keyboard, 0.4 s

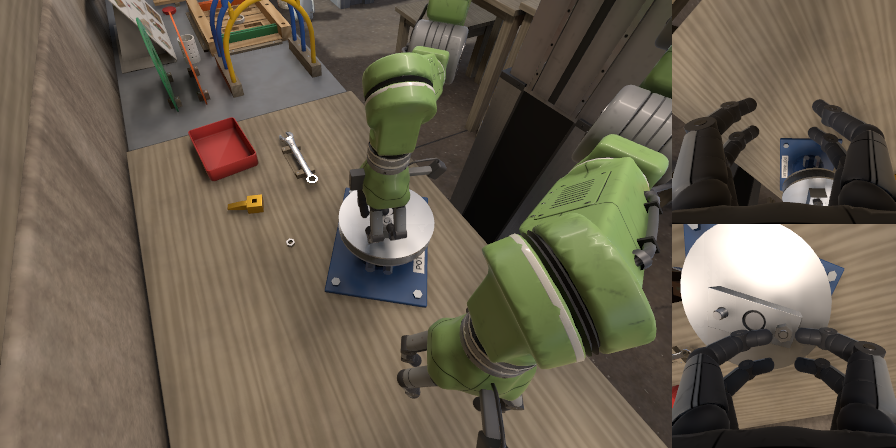R 71 476 354, 0 100 0, 17 0 -99, 22, tips 18 -19 130, 18 19 131, -18 19 131, -18 -19 131. L 135 441 91, 0 100 0, -98 0 17, 62, tips 18 39 147, 18 -39 146, -18 -39 146, -18 39 146. Base. Camera 1416, 0 80 60, 100 0 0

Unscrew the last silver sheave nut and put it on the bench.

R> f4 w6 e19 x8 thumb 0 -2 0 index 0 -4 0 middle 0 -6 0 ring 0 6 0
